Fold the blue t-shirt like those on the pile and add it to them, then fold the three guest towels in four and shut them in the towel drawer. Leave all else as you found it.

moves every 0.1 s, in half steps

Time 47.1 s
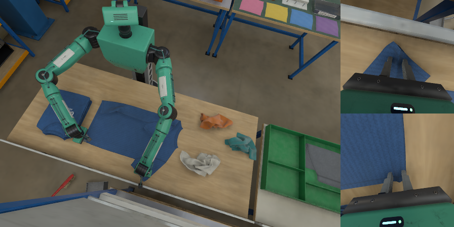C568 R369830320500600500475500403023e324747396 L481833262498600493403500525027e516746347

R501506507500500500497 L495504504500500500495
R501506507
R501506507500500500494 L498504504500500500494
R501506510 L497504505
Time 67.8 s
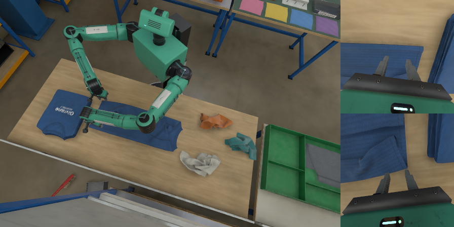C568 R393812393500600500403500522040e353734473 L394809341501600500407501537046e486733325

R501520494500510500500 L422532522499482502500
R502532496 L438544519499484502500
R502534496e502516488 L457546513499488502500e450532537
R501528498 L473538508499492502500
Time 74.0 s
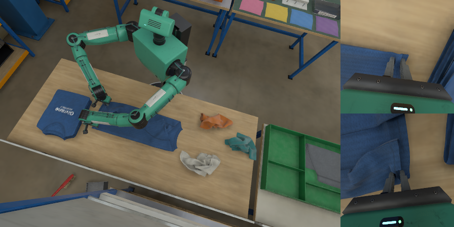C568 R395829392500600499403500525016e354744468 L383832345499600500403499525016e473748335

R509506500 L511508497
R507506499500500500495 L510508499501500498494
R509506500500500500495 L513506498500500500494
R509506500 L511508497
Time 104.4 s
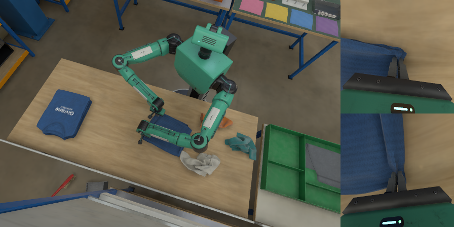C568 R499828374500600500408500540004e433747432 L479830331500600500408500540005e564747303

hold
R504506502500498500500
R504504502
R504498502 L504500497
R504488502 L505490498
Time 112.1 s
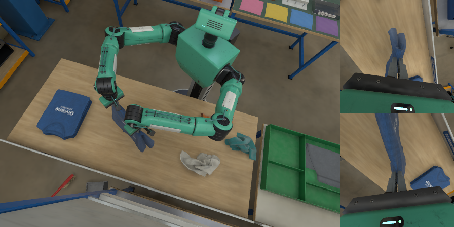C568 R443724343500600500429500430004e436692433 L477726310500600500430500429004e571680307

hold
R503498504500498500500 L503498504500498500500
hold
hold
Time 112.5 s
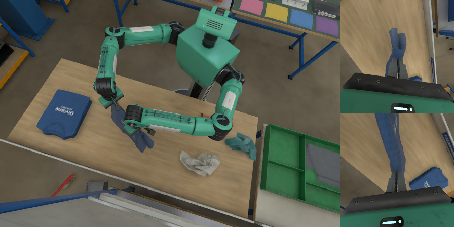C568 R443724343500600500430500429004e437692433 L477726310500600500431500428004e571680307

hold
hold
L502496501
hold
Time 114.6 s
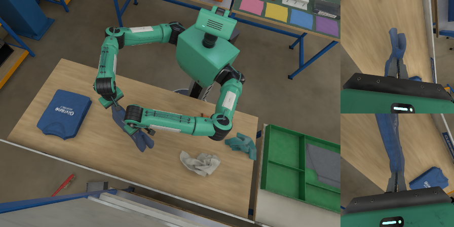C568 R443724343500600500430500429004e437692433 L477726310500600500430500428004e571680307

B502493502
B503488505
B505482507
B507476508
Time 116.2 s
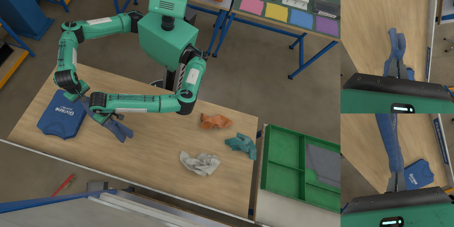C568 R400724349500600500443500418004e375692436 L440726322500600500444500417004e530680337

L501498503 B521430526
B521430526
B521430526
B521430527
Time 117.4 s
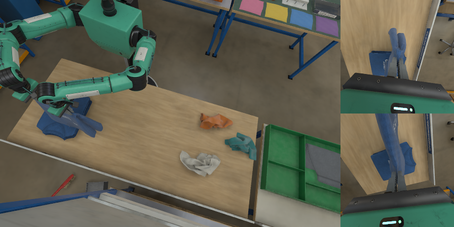C568 R340724346500600500464500407004e299692425 L385726329500600500465500406004e472680364

B515450519
B514454517
B512459515
B511463514
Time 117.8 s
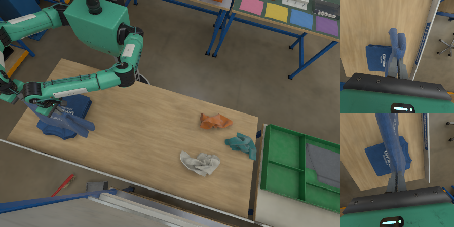C568 R326725343500600500469500405004e281692420 L372726328500600500470500405004e458680368

B509468512
B507474510
B506479508
B505484506
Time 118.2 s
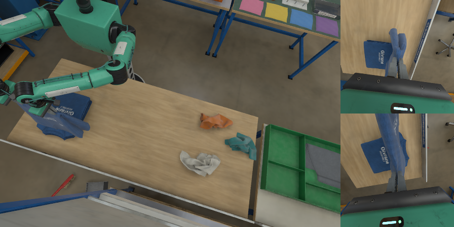C568 R319724341500600500472500404004e271692417 L365726328500600500473500404004e449680370

B503489504
hold
hold
hold
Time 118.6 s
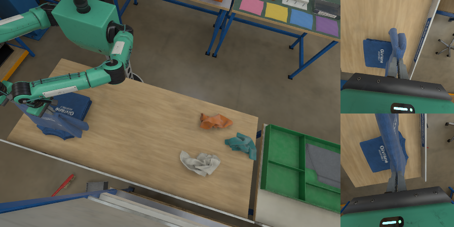C568 R317724340500600500473500404004e269692416 L363726328500600500474500403004e447680370

hold
hold
hold
hold
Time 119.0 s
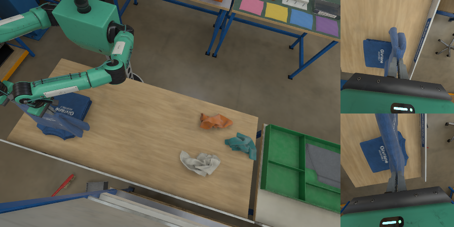C568 R318724340500600500473500404004e269692416 L364726327500600500474500403004e447680371

hold
hold
hold
R493498501 L493498501
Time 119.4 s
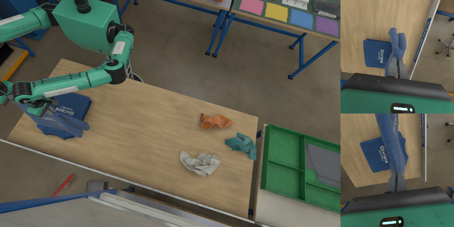C568 R318724340500600500473500404004e269692416 L364726328500600500474500403004e447680371

R483498498 L483500498
R473500495 L473500495
R466500491 L468498492
R463500489 L464500492
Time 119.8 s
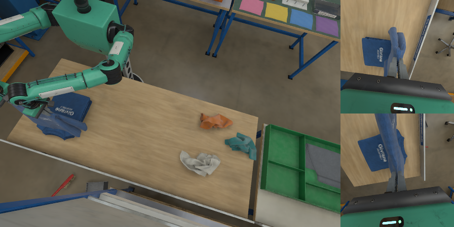C568 R312725338500600500473500404004e268692416 L359726326500600500474500404004e441681370

R460500490 L462500491
R460498490499498502500 L460500490
R461498488 L460500490
R461498488 L460500490
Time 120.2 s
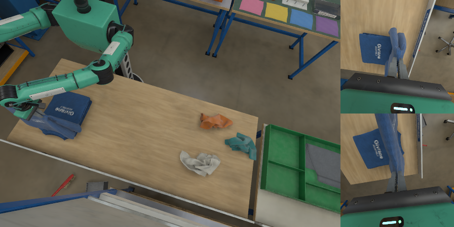C568 R304725335500600500474500404004e267693417 L350726323500600501474500403004e430683370

R461500488 L460498490
R461500488498498499500 L460500490498498499500
R462498491 L462500491
R464498492499498502500e506496497 L464500492
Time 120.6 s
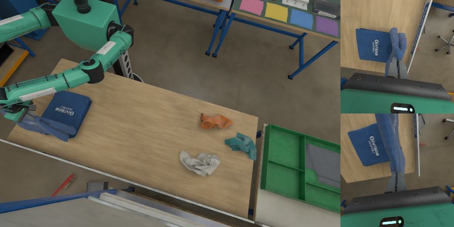C568 R296725332500600500474500403004e266694417 L342727320500600500475500403004e418684372

R468498492 L467498494
R477496492 L475498496
R484498496 L484498496499498502500
R492498498 L494500499
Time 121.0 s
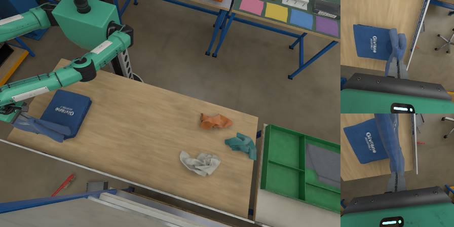C568 R289726330500600500475500403004e266693418 L334727318500600500475500403004e408686375

hold
hold
hold
hold
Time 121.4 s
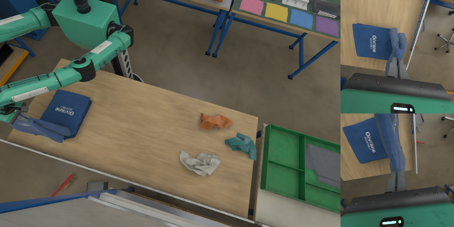C568 R288726330500600500475500403004e266693417 L334727318500600500475500403004e408686375

R503498504
hold
L505498503
hold
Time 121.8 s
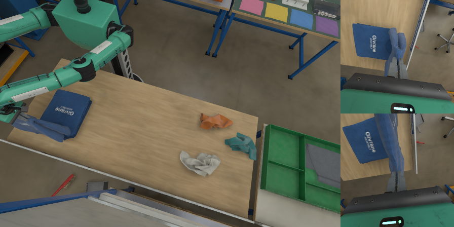C568 R288726330500600500475500403004e266693418 L334727318500600500475500403004e408686375

hold
hold
hold
hold
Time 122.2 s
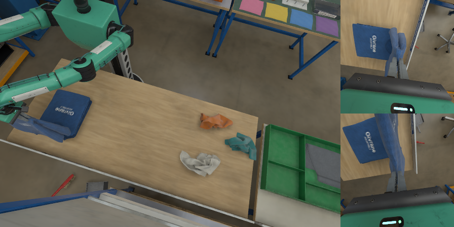C568 R288726330500600500475500403004e266693417 L334727318500600500475500403004e408686375

hold
hold
hold
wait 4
R504502493496500500500 L504502493496500500500
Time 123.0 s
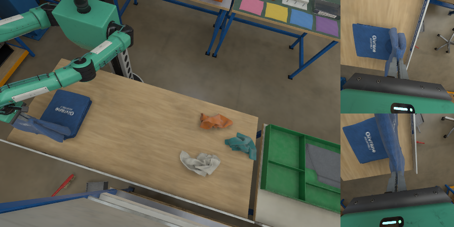C568 R288726330500600500475500403004e266693417 L334727318500600500475500403004e408686375

R502510483492498502500 L504508484492500502500
R501520473486498504500 L503518474486500504500e501504498
R501526469482500504500 L503526470484498505500
R500534470482500504500 L500534470481498506500
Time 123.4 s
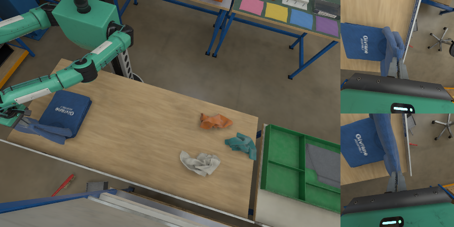C568 R288731323497599489475489404004e266695417 L334732311498599489475489404004e409686374

R495542475483500507500 L498544474481500506500
R496548478484500505500 L496548478484500505500
R499548486485500503500 L497546485486500504500
R504540509489498503500e477522513 L504538509489500503500
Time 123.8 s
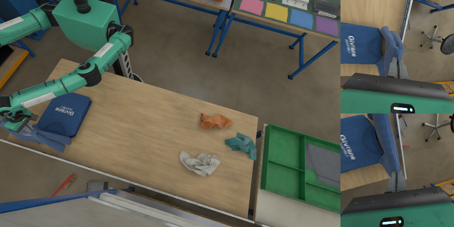C568 R287742319494597478475478406004e262702418 L333743307495598479475478406004e413691371

R509526534e470512522 L511526533
R515516552497500501500e468506526 L518516551497500501500
R517512557 L517512557
R515512556 L518512555e531492497
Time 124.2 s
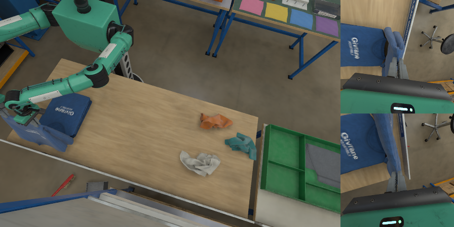C568 R289746329493597476476475406004e254703425 L336747317494597476475475406004e424689369

R516514554 L517514552500500500500
R516518554500500500500 L516516554
R517516552498500499500 L516518554497498501500
R516516554 L516518554
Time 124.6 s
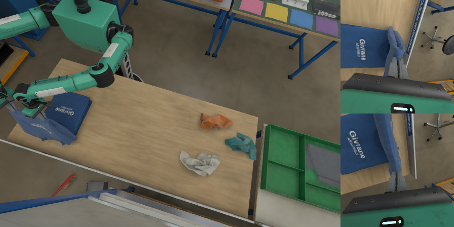C568 R292750341494597475475474407004e247705431 L339752329494597475476474406004e431687369

R514518553497500501500 L515520552497500501500
R515524552 L516524550497500501500e516494500
R515526549497498501500 L515526549497500501500e513494500
R515528547495498502500 L515526547495500502500e514502499
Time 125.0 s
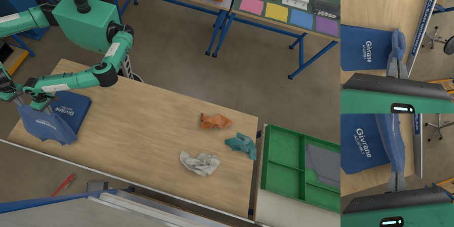C568 R295756351493596472476472407004e242708438 L341757339493596473476472407004e436686369

R514528546495500502500 L514528546495500502500e513506498
R514526542497500501500 L512526541
R510522535497500501500 L510524535497500501500e507528490
R510522533497500501500 L509524534496500500500e521602473
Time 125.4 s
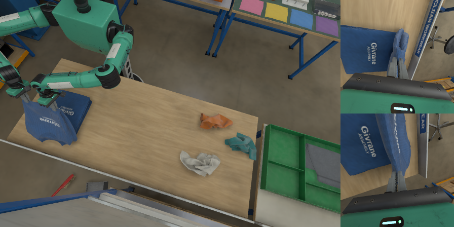C568 R297761359492595470476469408004e238711442 L343762347492595470476469408004e438688368

R510520528497500501500 L511522531e520668468
R511520526497500501500 L514522524497498501500e518664480
R510520528496500503500e496504507 L514522524495500502500e507630495
R510524535495500502500 L511526533493500501500e500622504
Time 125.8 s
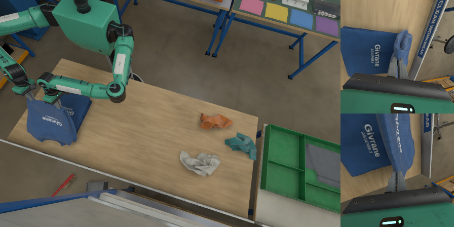C568 R299766365491594468476467409004e236712446 L345767353491594468476467409004e442719363

R511528542495500502500 L512532541493500501500e495626513
R512532545493500501500 L511534542492498502500e494616519
R514536542492500502500 L512536541492498502500e494602524
R512538541492498502500 L512538541492500502500e497592526
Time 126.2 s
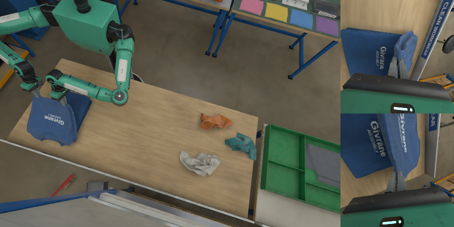C568 R301775375490592462477461411004e233716450 L347776363490592463477461411004e442744367

R512536541492498502500 L513538539490500501500e498582529
R512536541494500503500 L513538539490500501500e500574530
R513536539492500502500 L512538541493500501500e502568530
R513538539492500502500 L513540539493500501500e503564531
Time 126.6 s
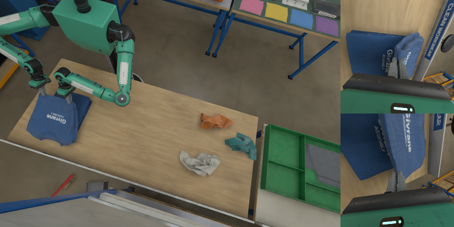C568 R303783383489589457478455413004e232720454 L350784371489590457478456413004e442761374

R512538541492500502500 L511540538490500501500e506558531
R512538541492500502500 L511540538490500501500e507556533
R511538538492500502500 L510538540492500502500e507554533
R511538538492500502500 L511538538491500504500e510552535
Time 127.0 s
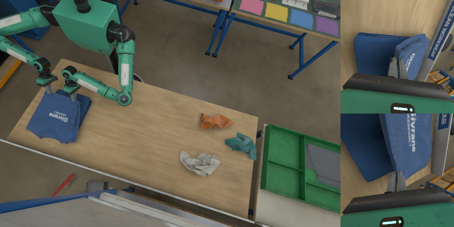C568 R305792391488586451478450416004e231726456 L352793380487587452478450416004e443774381

R513540539491500504500 L512540536489500503500e512548536
R513538539489500503500 L512540536490500501500e512544536
R511540538489500503500 L511540538490500501500e511544538
R510540537492500502500 L512540536489500503500e513544539
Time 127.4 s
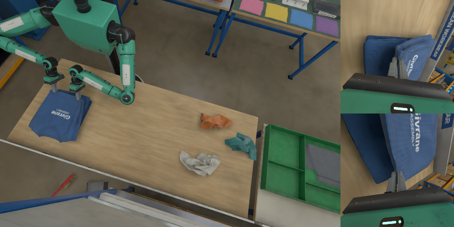C568 R308801399486582445479443420004e231734459 L354802387486583445479444420004e445784389

R511540533492500502500 L510542535489500503500e516546545
R512538532489500503500 L511540531489500503500e518548551
R511536531489500503500 L510536528489500503500e517544552
R507530524492500502500 L508530523492500502500e516536543
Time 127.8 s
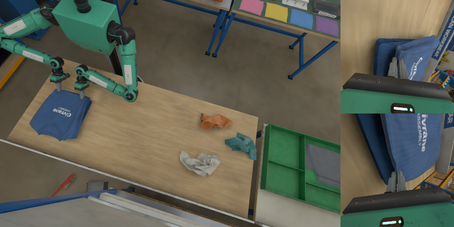C568 R309808405484578440480438424004e232742461 L355810393484578440480438424004e448794400

R507520517495500502500 L507522517495500502500e511524531
R504510509 L503512511e507512517
R503504504497500501500 L502504505497500501500
hold
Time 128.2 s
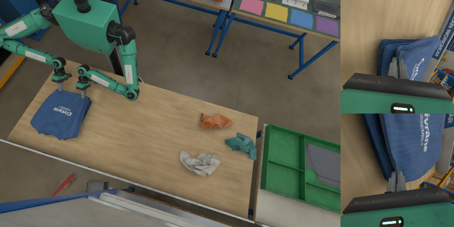C568 R310812407484576438480436426004e232745461 L356813395484576438481435426004e450797405

L504498502
R504496502
hold
L502498501
L501498498
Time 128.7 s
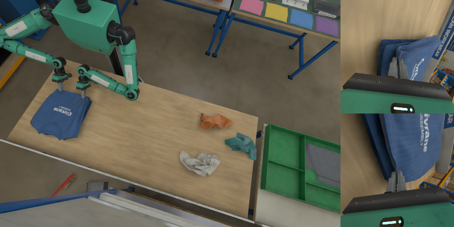C568 R310812407484576438480436426004e233745461 L356813395484576438481435426004e450797405

hold
hold
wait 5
R502500508505500498500 L503502506505500498500e500508509
R504502514513500498500 L504502514511500497500e497516519
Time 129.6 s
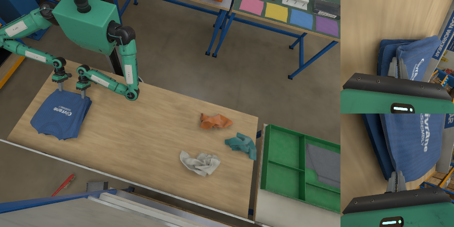C568 R310812408484578439480437425004e232745461 L356813395484578439480437425004e450798405

R506502515515500497500 L507502517515500497500e496518525
R506502515515500497520 L506504515516500495520e496516525
R504502509511500497500 L504502509511500497500e497510514
hold
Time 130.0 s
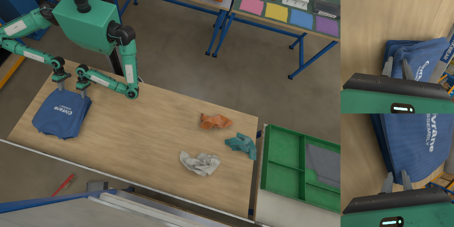C568 R311813410486584447479445419024e232743461 L357814398487584447479445419024e449801410

hold
L502498501
hold
R502496501
R503488504504500500500 L503490504505500498500e494504506
